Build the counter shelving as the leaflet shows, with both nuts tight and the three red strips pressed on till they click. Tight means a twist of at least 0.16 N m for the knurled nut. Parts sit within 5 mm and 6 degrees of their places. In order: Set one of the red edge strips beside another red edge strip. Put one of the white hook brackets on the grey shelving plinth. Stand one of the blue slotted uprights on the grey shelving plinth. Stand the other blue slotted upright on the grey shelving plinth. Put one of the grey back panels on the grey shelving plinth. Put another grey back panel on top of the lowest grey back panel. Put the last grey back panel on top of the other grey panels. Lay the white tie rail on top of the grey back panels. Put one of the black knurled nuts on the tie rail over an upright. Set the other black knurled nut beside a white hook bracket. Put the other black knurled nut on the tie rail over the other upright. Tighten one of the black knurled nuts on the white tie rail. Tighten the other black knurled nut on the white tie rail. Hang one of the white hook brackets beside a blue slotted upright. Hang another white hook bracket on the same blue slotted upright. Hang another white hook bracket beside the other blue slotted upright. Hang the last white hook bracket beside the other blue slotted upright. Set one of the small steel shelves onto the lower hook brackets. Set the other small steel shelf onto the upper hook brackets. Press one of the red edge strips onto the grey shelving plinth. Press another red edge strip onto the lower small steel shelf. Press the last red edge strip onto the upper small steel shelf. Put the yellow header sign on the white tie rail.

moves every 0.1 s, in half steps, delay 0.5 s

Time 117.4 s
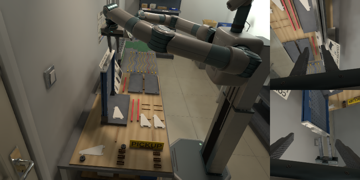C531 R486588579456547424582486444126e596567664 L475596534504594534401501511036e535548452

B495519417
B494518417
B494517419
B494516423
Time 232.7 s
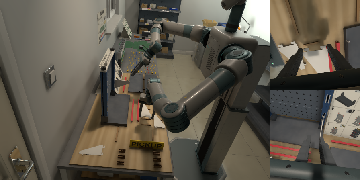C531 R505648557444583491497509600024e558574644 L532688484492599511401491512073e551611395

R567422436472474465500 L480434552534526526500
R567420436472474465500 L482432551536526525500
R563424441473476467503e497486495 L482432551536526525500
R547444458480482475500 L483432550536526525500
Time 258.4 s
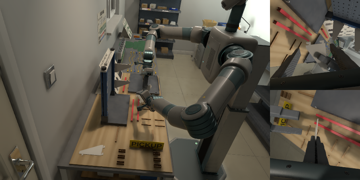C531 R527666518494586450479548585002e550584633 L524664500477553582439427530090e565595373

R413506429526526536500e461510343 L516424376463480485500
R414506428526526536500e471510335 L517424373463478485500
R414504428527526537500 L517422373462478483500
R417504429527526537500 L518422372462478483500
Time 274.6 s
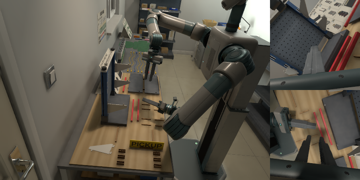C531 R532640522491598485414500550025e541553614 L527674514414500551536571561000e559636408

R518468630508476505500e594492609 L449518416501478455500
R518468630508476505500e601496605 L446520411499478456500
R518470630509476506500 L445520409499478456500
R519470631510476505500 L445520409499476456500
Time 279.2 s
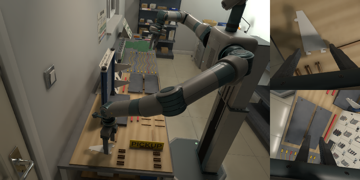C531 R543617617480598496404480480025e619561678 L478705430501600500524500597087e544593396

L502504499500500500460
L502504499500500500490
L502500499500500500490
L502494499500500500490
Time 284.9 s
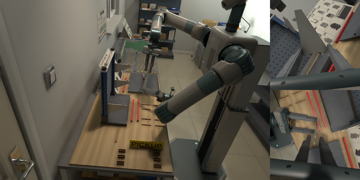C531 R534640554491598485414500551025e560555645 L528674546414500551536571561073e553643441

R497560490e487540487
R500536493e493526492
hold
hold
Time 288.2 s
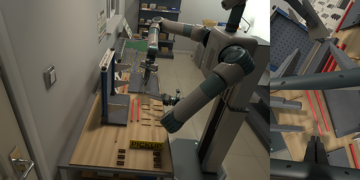C531 R531666551490598485413499550003e554571639 L534675529410509543535573559090e560646427

R441456402483540529500 L463480350482462471500
R439454403483540529500 L476466348489462470500
R440456405483540529500 L486458349490462468500
R440454405483540529500e458528404 L492454351493462469500
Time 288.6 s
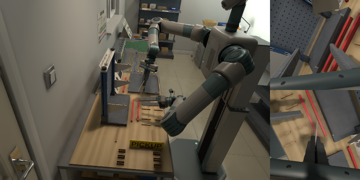C531 R526663543481597483419495559003e551571634 L522677507406528522535577553090e558639415

R440454408483540529500e460522396 L494452352495462468500
R440454408483540529500e463522389 L499446356497462469500
R441454410483540529500e467522384 L504440360501462467500
R443454410483540529500e472526381 L515430370508464467500
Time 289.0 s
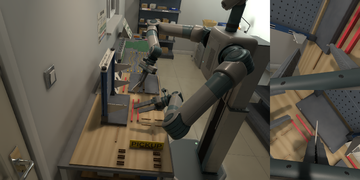C531 R516657528462591481436489576003e543575622 L515676483410544499537577552090e557630403

R443454410484540531500e477524376 L524422381514466466500
R444454412484540531500e482522370 L530416391519468465500
R444452412484540531500e488512367 L533414400521468466500
R446454414483540529500e492490360 L537410410524470467500
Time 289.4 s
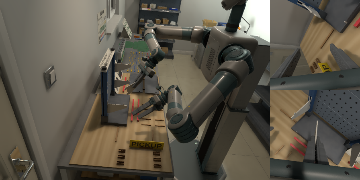C531 R506650513445582484457488589003e537579606 L513668459422559480539571558090e560619388

R449456419484538528500e497468364 L540408422527472467500
R463466443489528521500e500464400 L543404439532478469500
L543402455536482471500
L545398470540484473500
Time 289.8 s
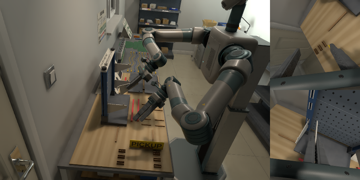C531 R496643498430570491480492598003e533582586 L516657438439574471539560570090e567604374

L545398482543486474500
L545396489544488476500
L543402490542490477500
L531428493532492483500
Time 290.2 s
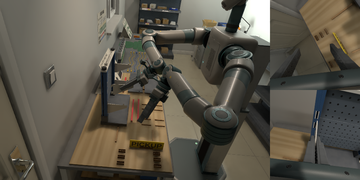C531 R488637484419559502502499600003e532579565 L521643424458587475537541583090e578588362

L520460498
L508484502
hold
hold
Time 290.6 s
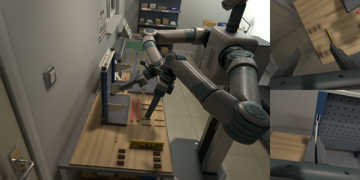C531 R487636483418557504504500600003e532578563 L528626420473596494534515593090e591577354

hold
hold
hold
R502496503 L505498504
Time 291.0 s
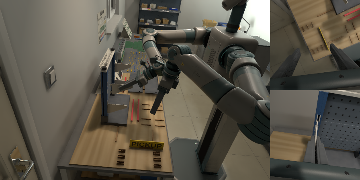C531 R487636483418557504504500600003e532578563 L532618419480598507531500595090e598574351

L503498505
hold
hold
hold
R489498504
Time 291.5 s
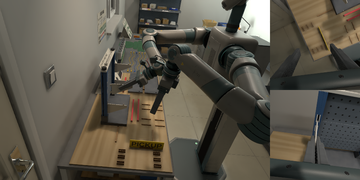C531 R487636483418557504504500600003e532578563 L532617419480598507531500595090e598574351

R478498506499500503500
R474498507
R480498505
hold
hold
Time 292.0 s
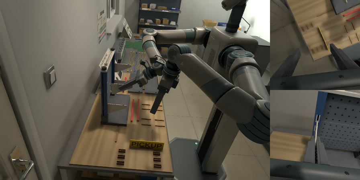C531 R487636483418557504504500600003e532578563 L532617419480598507531500595090e597574351

R501496502
hold
hold
R497500502
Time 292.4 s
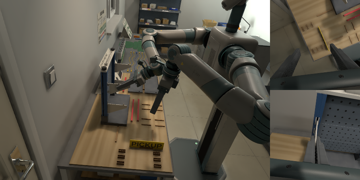C531 R483636484418557504504500600003e532578564 L532618419480598507531500595090e597574351

R492502502
R490506503
R494508501
R497512502
R501514502
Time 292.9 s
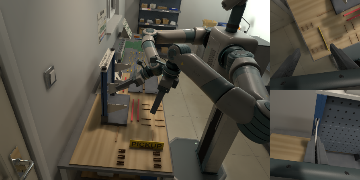C531 R482636484418557504504500600003e532578564 L532617419480598507531500595090e598574351

hold
hold
hold
R503500501499500498521
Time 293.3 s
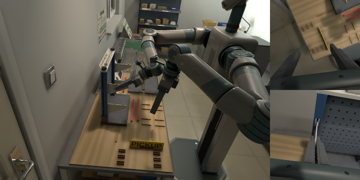C531 R480637484418557504504500600003e532578564 L532618419480598507531500595090e597574351

hold
hold
R502498503500500500500
hold
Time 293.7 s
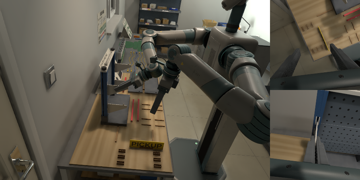C531 R480639484417556504504500600003e532580564 L532617419480598507531500595090e597574351

R520486502
R545470501e499458487
R569452498e499434482
R582442497e501410474
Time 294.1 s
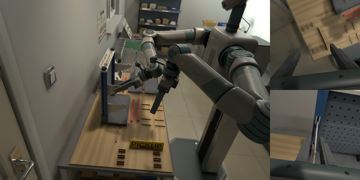C531 R480639484418557503504500600024e532580564 L532618419480598507531500595090e597574351

R586442499e504412472 Le499498498
R587440501e508406467
R569454502e510422470
R543468502e508446479
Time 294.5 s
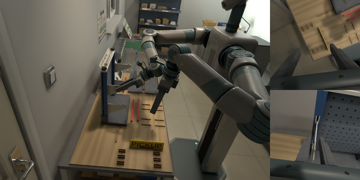C531 R484637484418557503504500600024e532579564 L532618419480598507531500595090e597574351

hold
hold
hold
R504498502
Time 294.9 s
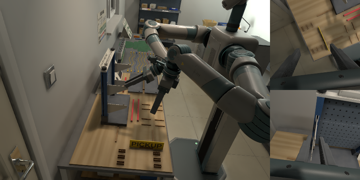C531 R497628483417556503504501600024e532564560 L532618419480598507531500595090e598573351

R506500510502496499505 L501502506501502502505
R515508547508486493500 L493520527509506511500
R521516588512474486505 L482540551518512522504
R527522622518466480500e498472648 L472554570525516529500
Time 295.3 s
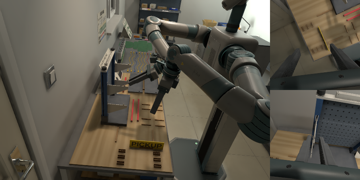C531 R501625483418556503504500600024e533557557 L532618419480598507531500595090e598573351

R530524634520462479505e509462665 L470558579527518533505
R533524636520460479500e521462670 L470558579530520534500
R534526634522460478505e532466672 L471560576530520534505
R534524634520460476500e546468673 L471560576530520534500
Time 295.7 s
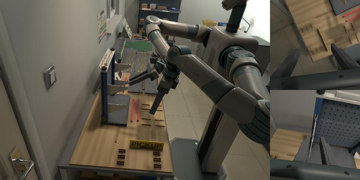C531 R502626486418558501500498600034e533557559 L531619421478597509533498595099e598573351

R534526634520460476505e558468669 L471560576530520534505
R533524636520460476500e570468666 L472558578530520534500
R536526637520460476505e579468653 L472556578531520535504
R536526637520462479500e587468648 L475556578529518536500
